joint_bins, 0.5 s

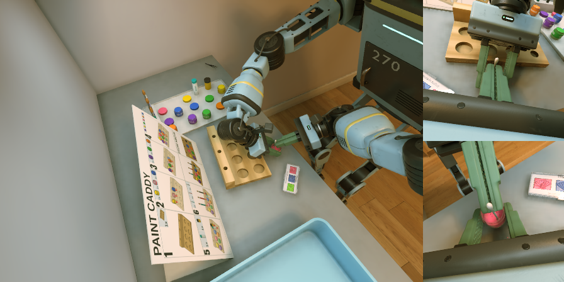R joints 97 10 -94 48 -57 98 -121, 468 -54 20, -71 27 -65, 36 93 -1, 35. L joints 111 5 -127 116 3 -84 -59, 466 -48 58, 84 -31 -44, -35 -94 0, 1. Torso joints 411. Base. Camera 818 269 683, -19 -56 -80, -90 43 -8

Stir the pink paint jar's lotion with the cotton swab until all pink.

128 128 128 128 128 128 128 72 127 130 126 137 125 120 129 0 128 128 128 128
